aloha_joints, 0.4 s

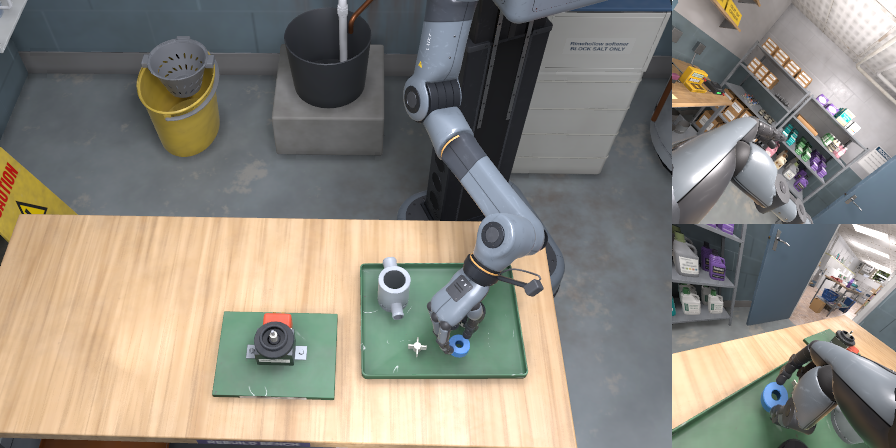R joints 5 14 -5 86 -23 -80 96, 535 -409 64, 19 3 -98, 12 -99 -1, 16, tips 14 23 123, 25 66 125, 6 44 69, -13 41 61. L joints 21 37 -9 119 -127 40 -98, 563 23 496, 25 -96 -12, -97 -25 -2, 96, tips 17 13 122, 29 -106 123, 6 -107 125, -18 -107 121. Torso joints 782. Base. Camera 1009 -780 1222, -55 18 -81, 34 94 -2
[0.367, 0.651, -0.158, 2.074, -2.215, 0.695, -1.704, 1.00, 0.017, 0.013, 0.122, 0.029, -0.106, 0.123, 0.006, -0.107, 0.125, -0.018, -0.107, 0.121, 0.082, 0.236, -0.084, 1.503, -0.402, -1.395, 1.669, 0.17, 0.014, 0.023, 0.123, 0.025, 0.066, 0.125, 0.006, 0.044, 0.069, -0.013, 0.041, 0.061, 0.782, 0.000, 0.000, 0.000]

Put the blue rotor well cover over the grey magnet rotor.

[0.367, 0.651, -0.158, 2.074, -2.216, 0.696, -1.703, 1.00, 0.017, 0.013, 0.122, 0.029, -0.106, 0.124, 0.006, -0.107, 0.125, -0.018, -0.107, 0.121, 0.035, 0.324, 0.073, 1.598, -0.311, -1.453, 1.598, 0.05, 0.018, 0.030, 0.123, 0.025, 0.058, 0.123, 0.006, 0.044, 0.066, -0.013, 0.041, 0.060, 0.781, 0.000, 0.000, -0.001]
